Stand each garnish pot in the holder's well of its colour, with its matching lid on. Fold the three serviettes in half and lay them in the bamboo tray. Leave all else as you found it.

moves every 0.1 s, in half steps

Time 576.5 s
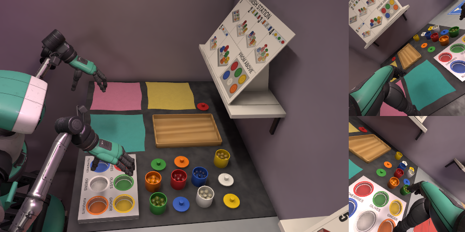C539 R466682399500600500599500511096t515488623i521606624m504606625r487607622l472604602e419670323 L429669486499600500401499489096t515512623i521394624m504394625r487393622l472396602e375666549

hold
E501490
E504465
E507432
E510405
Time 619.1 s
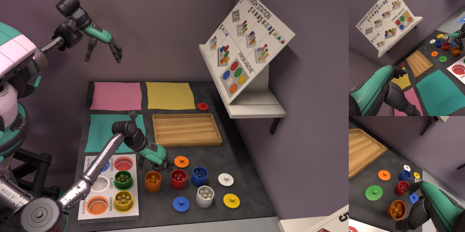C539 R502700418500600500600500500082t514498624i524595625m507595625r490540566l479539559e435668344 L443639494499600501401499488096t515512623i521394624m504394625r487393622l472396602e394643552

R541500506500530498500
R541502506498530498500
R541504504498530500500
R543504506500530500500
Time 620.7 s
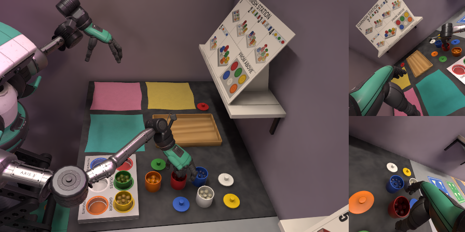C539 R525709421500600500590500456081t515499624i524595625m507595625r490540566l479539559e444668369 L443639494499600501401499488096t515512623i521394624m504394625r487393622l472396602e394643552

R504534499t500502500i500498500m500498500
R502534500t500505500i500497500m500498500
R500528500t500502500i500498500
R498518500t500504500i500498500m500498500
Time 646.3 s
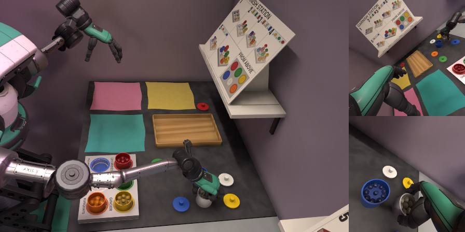C539 R549716404500600500600500498053t515512625i524579626m506580626r490540561l479540556e444667374 L443639494499600501401499488096t515512623i521394624m504394625r487393622l472396602e394644552

Ri499493499m500492498r500500497l500500498
hold
R500490500t501516498r500501497l500501498
R500478500
R498464500
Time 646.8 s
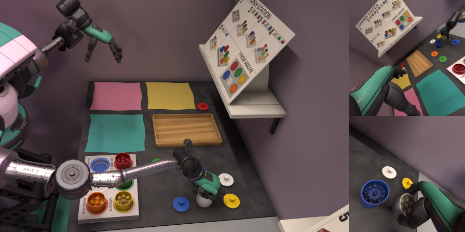C539 R549714404500600500600500498053t515512624i523579625m506580625r491541558l479540553e445666374 L443639494499600501401499488096t515512623i521394624m504394625r487393622l472396602e394644552

R494456499r499501499l500501498
R480448499500496500500
R461446498500490500500
R445456498500486500500r500502499
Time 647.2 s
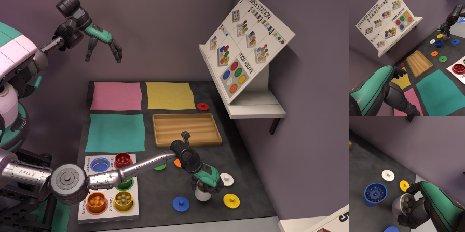C539 R545705404500600500600500501053t515512624i523579625m506580625r490541557l478541551e444664366 L443639494499600500401499488096t515512623i521394624m504394625r487393622l472396602e394644552

R435466497500486502500
R429476500500484502500
R424482503500480502500
R418488506500478502500
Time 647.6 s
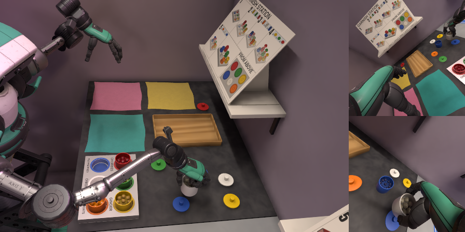C539 R531700404500600499599500512053t515512624i523579625m506580625r490543556l478541551e439665350 L443639494499600500401499488096t515512623i521394624m504394625r487393622l472396602e394644552

R412488507500476502500
R406488509500476502500
R404490510500474502500
R403494512502474502500
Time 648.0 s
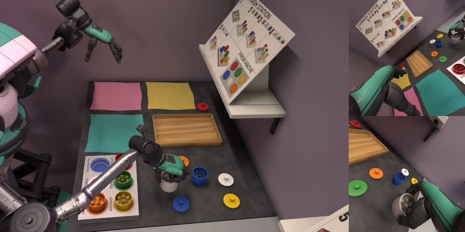C539 R512698405501600499596500529053t515512624i523579625m506580625r490543556l478541551e431666337 L443639494499600500401499488096t515512623i521394624m504394625r487393622l472396602e394644552

R401494512500474502500
R401496512500474502500
R403496512500474502500
R403500512500474502500
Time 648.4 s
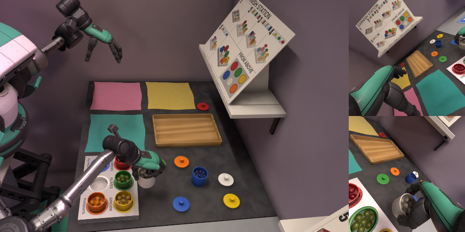C539 R492697407501600499589500546053t515512624i523579625m506580625r490543556l478541551e423666327 L443639494499600500401499488096t515512623i521394624m504394625r487393622l472396602e394644552

R399498513500474502500
R395500513500474502500
R393500511500474502500
R399502513500476502500
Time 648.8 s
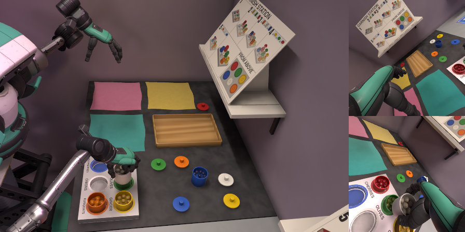C539 R470697410501600499579500561053t515512624i523579625m506580625r490543556l478541551e414665320 L443639494499600500401499488096t515512623i521394624m504394625r487393622l472396602e394644552

R409502511500478502500
R427504511500484502500
R445508508500490502500
R461522508
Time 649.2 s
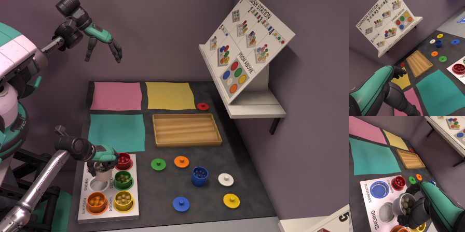C539 R455698412501600499572500570053t515512624i523579625m506580625r490543556l478541551e408663316 L443639494499600500401499488096t515512623i521394624m504394625r487393622l472396602e394644552

R473534506
R482542503
R490540501
R496530501
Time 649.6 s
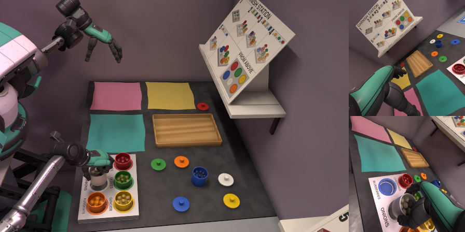C539 R451706412500600499571500570053t515512624i523579625m506580625r490543556l478541551e406665315 L443639494499600501401499488096t515512623i521394624m504394625r487393622l472396602e394644552

R500518500
R500508500
hold
hold
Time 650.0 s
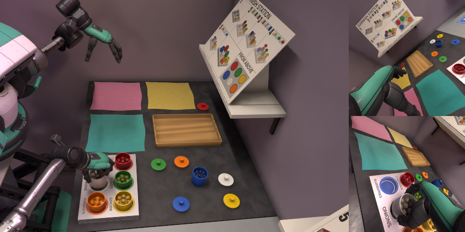C539 R450709412500600499571500570053t515512624i523579625m506580625r490543556l478541551e405666315 L443639494499600501401499488096t515512623i521394624m504394625r487393622l472396602e394644552

hold
R498502498t500516498i500493499
R497508496
R497512496
R498514498
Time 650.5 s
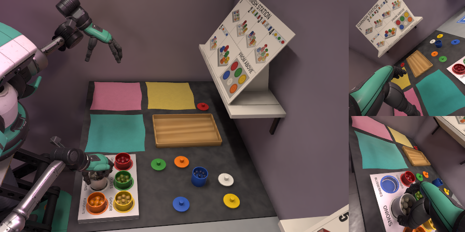C539 R450711412500600499571500570053t515512624i524579625m506580625r490543556l478541551e405666315 L443639494499600501401499488096t515512623i521394624m504394625r487393622l472396602e394644552

R498516500
R500518500
R500518500
R500516500
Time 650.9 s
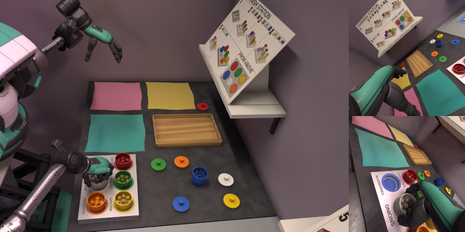C539 R450715412500600499571500570053t515512624i524579625m506581625r490543556l478541551e404667315 L443639494499600501401499488096t515512623i521394624m504394625r487393622l472396602e394644552

R498510500
hold
hold
Rt501511499i499494500m500494499
Rt500504500i500498500m500498500
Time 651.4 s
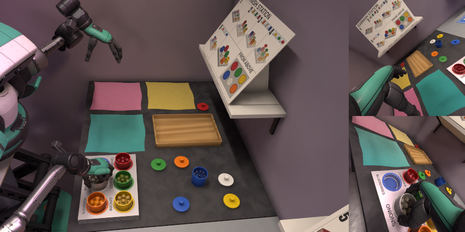C539 R450716412500600499571500570053t515512624i524579625m506581625r490543556l478541551e404667315 L443639494499600501401499488096t515512623i521394624m504394625r487393622l472396602e394644552

Rt500499500i500501500m500501500
Rt500499500i500501500m500501500
R500500500t500498500i500502500m500502500
Rt500498500i500502500m500502500
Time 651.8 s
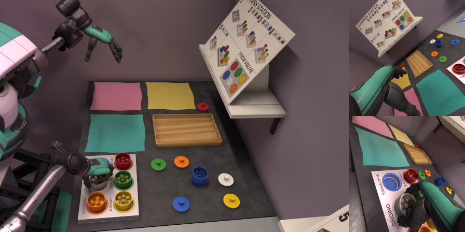C539 R450716412500600499571500570057t515510624i524581626m506583626r490543556l478541551e404667315 L443639494499600501401499488096t515512623i521394624m504394625r487393622l472396602e394644552

Rt500495500i500506500m500505500r500499501l500499501
Rt500493500i500508500m500507500r500499502l501497503
Rt500495500r500498506l501498505
Rr500499504
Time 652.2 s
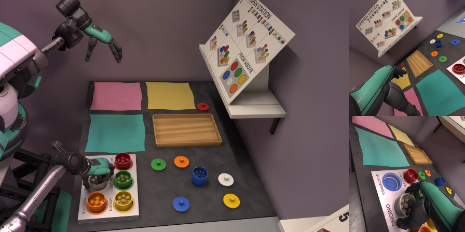C539 R450716412500600499571500570070t514504624i524589626m506589626r490542559l479539553e404667315 L443639494499600501401499488096t515512623i521394624m504394625r487393622l472396602e394644552

hold
Rr500498503l500501503
Rr500498503
Rr500499503l500500503
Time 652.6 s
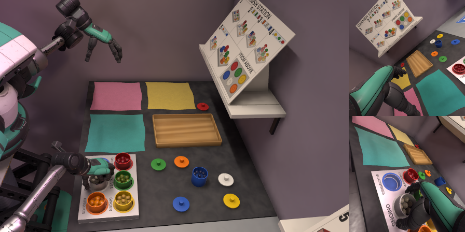C539 R450716412500600499571500570072t514503624i524590626m506590625r490539563l479540557e404667315 L443639494499600501401499488096t515512623i521394624m504394625r487393622l472396602e394644552

Rr500500502
R500496500
R500484500r500501501
R500470500r500501501
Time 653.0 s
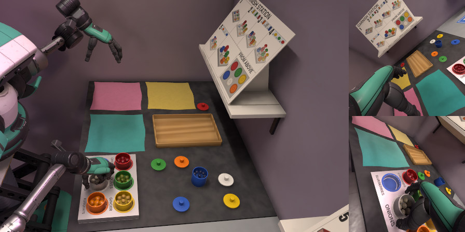C539 R450714412500600499571500570072t514503624i524590626m506590625r490540565l478539559e404667315 L443639494499600501401499488096t515512623i521394624m504394625r487393622l472396602e394644552

R498456500
R504448499t501499500i500502500m500502500
R527444502500506500500
R554448508500512500500t500497500i500503500m500503500
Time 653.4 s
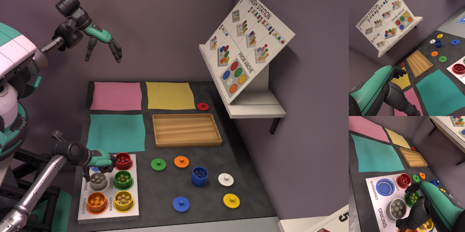C539 R454703412500600500573500568074t515502624i524591626m506592625r490540566l478539559e406665315 L443638494499600501401499488096t515512623i521394624m504394625r487393622l472396602e394644552

R579458513500518500500
R595472515500520500500t500497500i500503500m500502500e561506542
R599486516500522500500e559506544
R597496514500522500500m500502500
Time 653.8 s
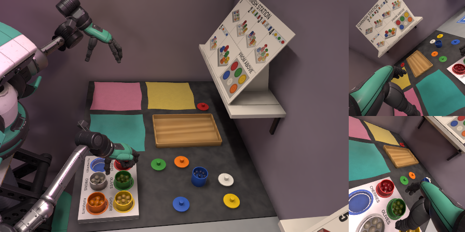C539 R473698416499600500582501557080t515499624i524594626m506594625r490540566l478539559e418666324 L443639494499600501401499488096t515512623i521394624m504394625r487393622l472396602e394644552

R595502515500522500500m500501500
R597502514500522498500t500499500i500501500m500501500
R599504514500522498500
R601504514500524498500m500501500
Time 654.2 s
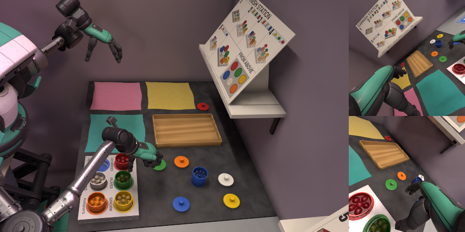C539 R493699419499600500590501543082t515498624i524595626m506595626r490540566l478539559e429668334 L443639494499600501401499488096t515512623i521394624m504394625r487393622l472396602e394644552

R601504514500524498500
R599506514499522496500t500499500i499501500m500501500
R597508514499520496500
R597506514500520498500
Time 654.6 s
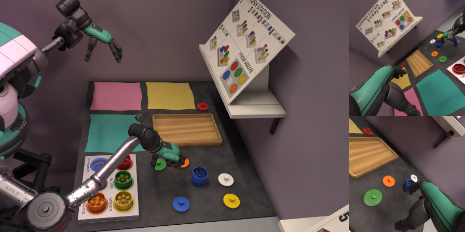C539 R514699422499600500596501529084t515497624i523596626m506596626r490540566l478539559e437668348 L443639494499600501401499488096t515512623i521394624m504394625r487393622l472396602e394644552

R593506513500518498500
R587508512499516496500
R582510508499514496500
R578512509499512496500
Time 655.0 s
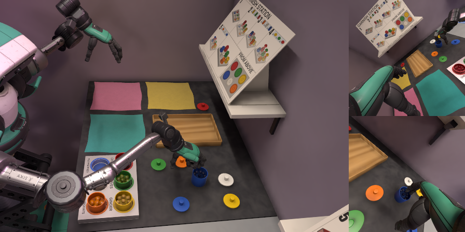C539 R531701424499600500598501518084t515497624i523596626m506596626r490540566l478539559e443666363 L443639494499600501401499488096t515512623i521394624m504394625r487393622l472396602e394644552

R574518508499512496500
R566524509500510498500
R551522505500506498500
R535518503499504496500
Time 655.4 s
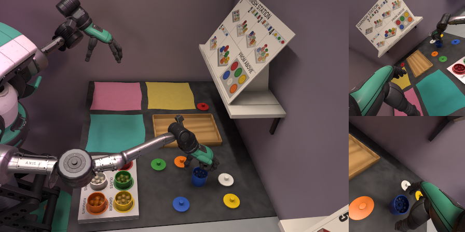C539 R543705426498600500599502513084t515497624i523596626m506596626r490540566l478539559e445663381 L443639494499600501401499488096t515512623i521394624m504394625r487393622l472396602e394644552

R518508499
R508502499
hold
hold
hold
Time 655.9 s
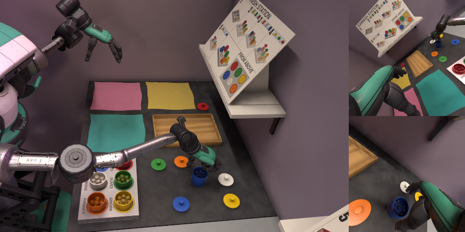C539 R545706426500600500599500512084t515497624i523596626m506596626r490540566l478539559e445662385 L443639494499600501401499488096t515512623i521394624m504394625r487393622l472396602e394644552

hold
R500502498
hold
hold
hold
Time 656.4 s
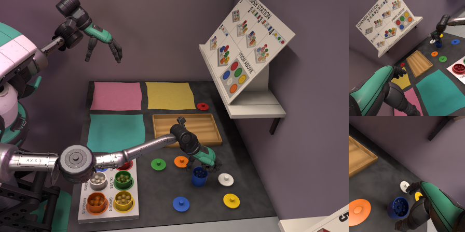C539 R545706426500600500599500512084t515497624i523596626m506596626r490540566l478539559e445662385 L443639494499600501401499488096t515512623i521394624m504394625r487393622l472396602e394644552

R498508500
R498520500t500501500i500499500m500499500
R498530500t500505501m500498500
R498532502t500502500
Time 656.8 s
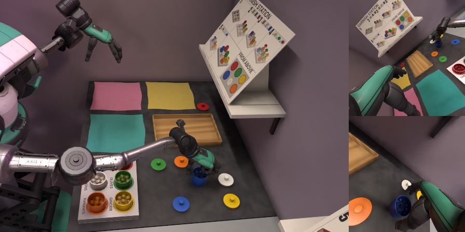C539 R545711426500600500599500512080t515499625i523595626m506595625r490540566l478539559e445664384 L443639494499600501401499488096t515512623i521394624m504394625r487393622l472396602e394644552

R498530502t500503500
R500526500t500507501i500497501m500497500r500500498l500500499
R500518500t500501500i501500500m500499500r499500500l500500501
R500512500t500504500i500497500m500497500r500500499l501500500
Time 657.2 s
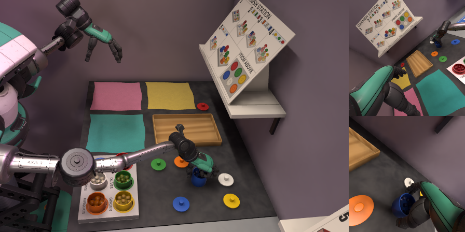C539 R545716426500600500599500512075t515503625i524594626m506593626r490540565l478539559e445666385 L443639494499600501401499488096t515512623i521394624m504394625r487393622l472396602e394644552

Rt500496499i500501499m500501500r500500501l501500501
Ri500499500
hold
hold
Rt500503500i500498500m500497500
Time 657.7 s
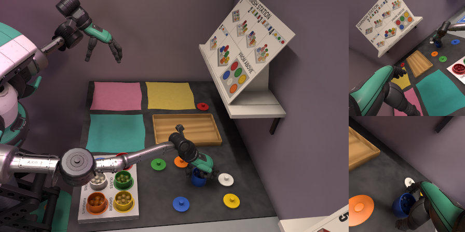C539 R545716426500600500599500512077t515500624i524593626m506593626r490540566l479539560e444667385 L443639494499600501401499488096t515512623i521394624m504394625r487393622l472396602e394644552

Rt500505500i500497500m500495500
Rt500505500
Rt500505500i500497500m500495500
Rt500505500i500497500m500495500
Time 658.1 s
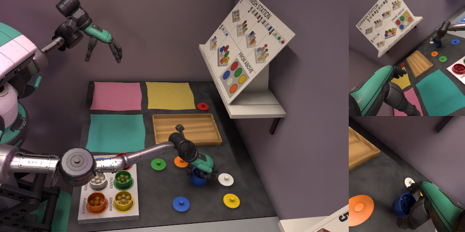C539 R545716426500600500599500512067t515506624i524589626m506587626r490540566l479539560e444667385 L443639494499600501401499488096t515512623i521394624m504394625r487393622l472396602e394644552

Rt500505500i500497500m500495500
Rt500505500i500497500m500495500
Rt500505500i500497500m500495500
Rt500504500i500497500m500495500
Rt500499500i500496500m500500499
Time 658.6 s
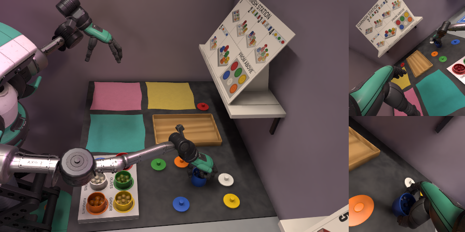C539 R545716426500600500599500512057t515511624i524585626m506582626r490540566l479539560e444667385 L443639494499600501401499488096t515512623i521394624m504394625r487393622l472396602e394644552

hold
Ri500496500
Ri500496500
Ri500496500
Rt500504500i500499499m500499500
Rt500510499i500497499m500496500r500500498l500500498
Rt501516499i499495500m500494500r500500497
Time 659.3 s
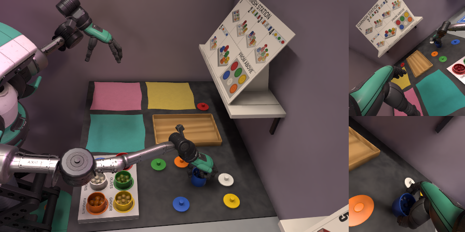C539 R545716426500600500599500512055t515511624i524581625m506582625r490540566l479539559e444667385 L443639494499600501401499488096t515512623i521394624m504394625r487393622l472396602e394644552

Ri499493500m500494500l501500497
Rt501515499i499491500m500492499r500500497
Ri499491499r500500497l501500497
hold
Rr500500497l500500498
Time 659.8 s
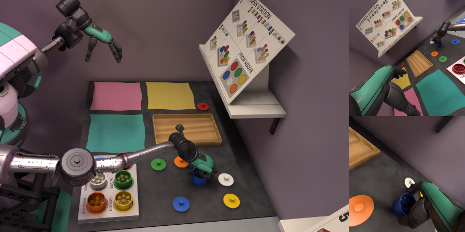C539 R545716426500600500599500512053t515512625i524580626m506581625r490540560l479539555e444667385 L443639494499600501401499488096t515512623i521394624m504394625r487393622l472396602e394644552

Rl500500498
R498498500
R498490500r500501498l500501498
R500478500
R500464500
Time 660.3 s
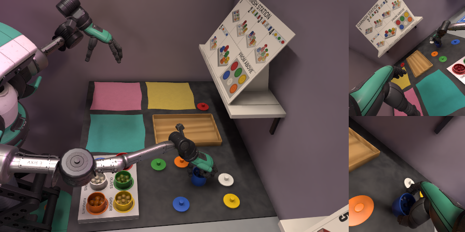C539 R545714426500600500599500512053t515512625i524580626m506581625r491541558l479540552e445666385 L443639494499600501401499488096t515512623i521394624m504394625r487393622l472396602e394644552

R494456501r499501499l500501499
R480446501500496500500
R462446501500492500500
R448454501500490500500r500501499l500501499
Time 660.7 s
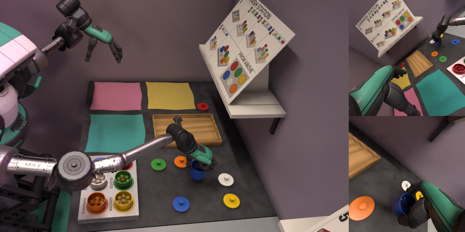C539 R541705427500600500599500514053t515512625i524580626m506581625r490541557l478541552e445664377 L443639494499600500401499488096t515512623i521394624m504394625r487393622l472396602e394644552

R436466503500488502500
R428476504500486502500
R424482507500486502500e485516438
R418488508500484502500
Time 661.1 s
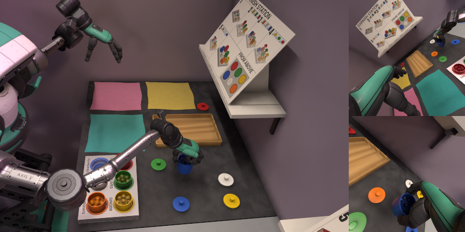C539 R527699427501600500597499523053t515512625i524580626m506581625r490542556l478542551e443665363 L443639494499600500401499488096t515512623i521394624m504394625r487393622l472396602e394644552

R412490509500484502500
R406490509500482502500
R402490510500482502500
R400494510500482502500
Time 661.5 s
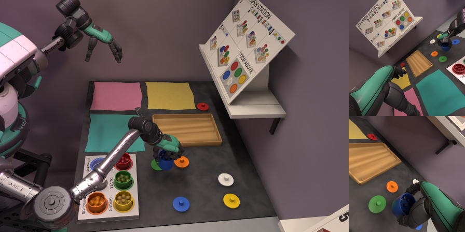C539 R508697429501600500594499535053t515512625i524580626m506581625r490542556l478542551e439667351 L443639494499600500401499488096t515512623i521394624m504394625r487393622l472396602e394644552

R401494512500482502500
R402496510500482502500
R404498510500480502500
R402500510500480502500
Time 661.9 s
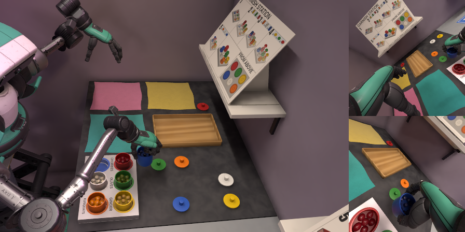C539 R488697431501600500588499547053t515512625i524580626m506581625r490542556l478542551e434668342 L443639494499600500401499488096t515512623i521394624m504394625r487393622l472396602e394644552

R398498509500480502500
R394500509500480502500
R392502509500478502500
R398502511498480502500
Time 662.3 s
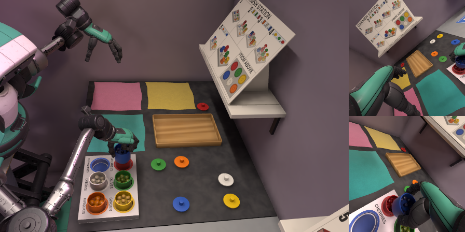C539 R467697433501600500581499559053t515512625i524580626m506581625r490542556l478542551e430669336 L443639494499600500401499488096t515512623i521394624m504394625r487393622l472396602e394644552

R408502509498482502500
R426504507500488502500
R444510504500494502500
R460522502
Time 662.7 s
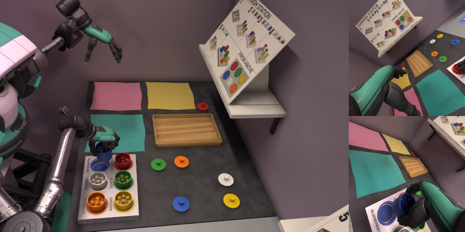C539 R451698434501600500575499566053t515512625i524580626m506581625r490542556l478542551e428669334 L443639494499600500401499488096t515512623i521394624m504394625r487393622l472396602e394644552

R472534502500498502500
R482540501
R490540501
R496530501
